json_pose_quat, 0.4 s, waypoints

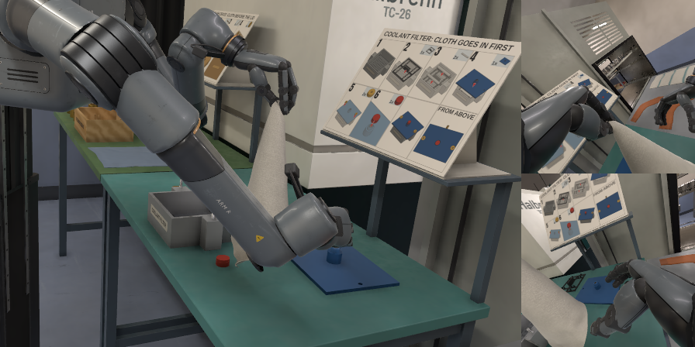R 573 -103 1001, -42 76 -50, 88 48 0, 76, tips 17 0 124, 28 93 125, 6 93 125, -17 93 121. L 490 26 1194, 43 -5 -90, -90 10 -43, 0, tips 14 -43 123, 24 -50 125, 6 -50 126, -13 -48 121. Base. Camera 558 -1060 1366, -9 96 -28, 99 12 10
{"right": {"position": [0.573, -0.103, 1.001], "rotation": [0.431, -0.442, -0.745, -0.253], "gripper": 0.076, "thumb": [0.017, 0.000, 0.124], "index": [0.028, 0.093, 0.125], "middle": [0.006, 0.093, 0.125], "ring": [-0.017, 0.093, 0.121]}, "left": {"position": [0.490, 0.026, 1.194], "rotation": [0.147, -0.652, 0.726, -0.164], "gripper": 0.000, "thumb": [0.014, -0.043, 0.123], "index": [0.024, -0.050, 0.125], "middle": [0.006, -0.050, 0.126], "ring": [-0.013, -0.048, 0.121]}, "base": [0.000, 0.000, 0.000]}

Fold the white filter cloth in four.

{"right": {"rotation": [0.427, -0.444, -0.745, -0.257], "gripper": 0.077, "thumb": [0.017, 0.000, 0.123], "ring": [-0.017, 0.094, 0.121]}, "left": {"position": [0.491, 0.026, 1.194], "rotation": [0.145, -0.650, 0.727, -0.164], "gripper": 0.001, "thumb": [0.022, -0.078, 0.105], "index": [0.022, -0.027, 0.114], "middle": [0.006, -0.037, 0.118], "ring": [-0.012, -0.048, 0.121]}}
